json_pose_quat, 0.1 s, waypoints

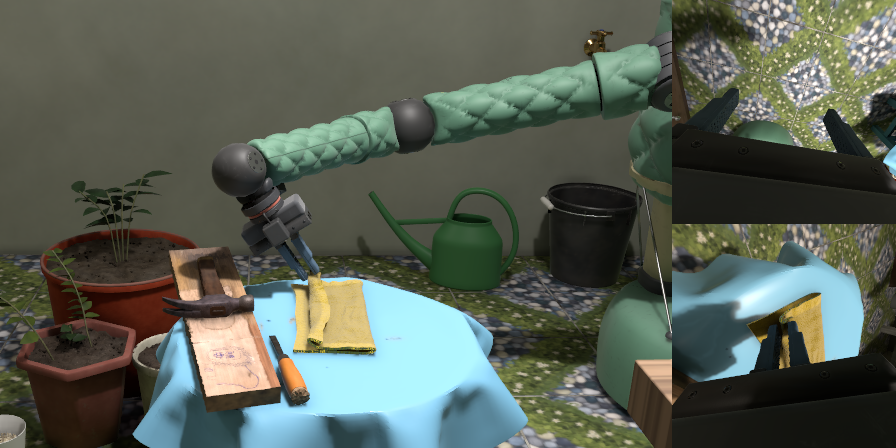R 360 -981 462, 3 56 -83, 5 83 56, 12. L 763 -13 651, 0 0 -100, 0 -100 0, 110. Camera 1724 -1057 1016, -94 8 -33, 8 100 3
{"right": {"position": [0.360, -0.981, 0.462], "rotation": [0.007, 0.026, 0.956, 0.291], "gripper": 0.012}, "left": {"position": [0.763, -0.013, 0.651], "rotation": [0.001, -1.000, 0.000, 0.001], "gripper": 0.110}}

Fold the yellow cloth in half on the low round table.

{"right": {"rotation": [0.007, 0.029, 0.957, 0.289], "gripper": 0.022}}
